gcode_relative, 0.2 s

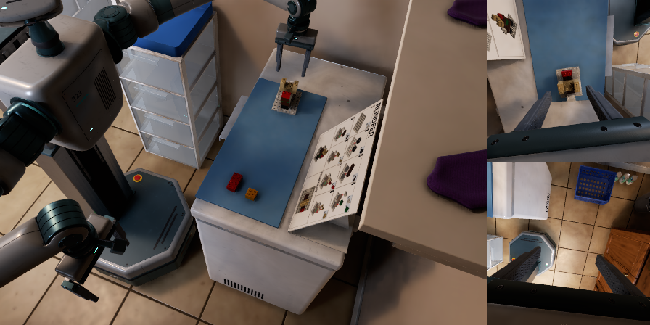R 393 -407 1082, 0 0 -100, 0 -100 0, 128. L 610 441 1047, 1 0 -100, -100 -4 -1, 81. Base. Camera 768 -540 1927, -17 52 -84, 94 34 1

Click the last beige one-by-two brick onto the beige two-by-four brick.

T2 G91 G1 X-32.8 Y-11.8 Z16.6 A0.0 B0.0 C0.0 S83.5
